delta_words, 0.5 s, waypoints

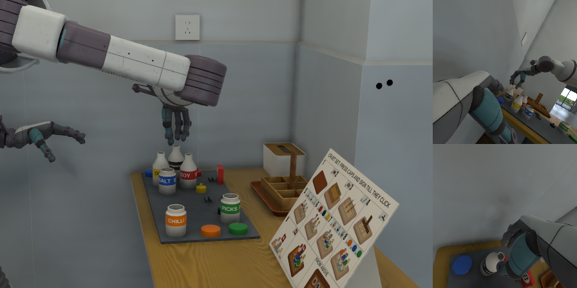R -127 522 2101, 2 100 4, 47 -4 88, 42, tips 21 27 153, 34 89 154, 9 89 154. L -477 533 1982, 85 38 -37, -49 29 -82, 119, tips 21 14 152, 30 -130 154, 6 -130 154. Base. Camera 672, 1 25 97, 100 -2 0

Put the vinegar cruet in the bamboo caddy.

R down 25 tipaway 1 cw 1 close 10t501506500i500496500m500496500 L right 0i500500500m500500500 B500500500
